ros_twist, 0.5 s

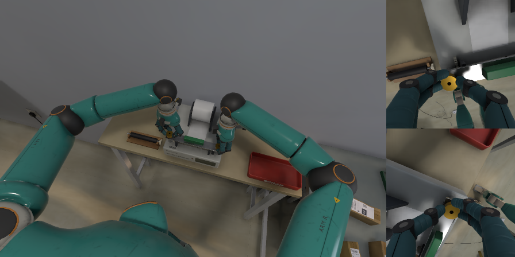R 497 -113 911, -2 0 -100, -89 -45 1, 13, tips 0 -17 144, 12 9 145, -12 17 147. L 494 87 910, 1 -1 -100, -26 -96 1, 14, tips 0 16 144, 12 -11 145, -12 -18 147. Base. Camera 107 -89 1586, 54 12 -84, 27 -96 4

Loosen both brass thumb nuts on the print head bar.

right_twist: {linear: {x: 0.000, y: 0.001, z: 0.000}, angular: {x: 0.01, y: 0.00, z: 0.67}}
right_gripper: {position: 0.029}
right_thumb: {thumb_x: 0.000, thumb_y: -0.058, thumb_z: 0.017}
right_index: {index_x: 0.000, index_y: 0.051, index_z: 0.010}
right_middle: {middle_x: 0.000, middle_y: 0.058, middle_z: 0.014}
left_twist: {linear: {x: 0.002, y: -0.001, z: 0.000}, angular: {x: 0.00, y: 0.00, z: 0.68}}
left_gripper: {position: 0.029}
left_thumb: {thumb_x: 0.000, thumb_y: 0.057, thumb_z: 0.020}
left_index: {index_x: 0.000, index_y: -0.048, index_z: 0.012}
left_middle: {middle_x: 0.000, middle_y: -0.054, middle_z: 0.017}
cmd_vel: {linear: {x: 0.000, y: 0.000}, angular: {z: 0.000}}
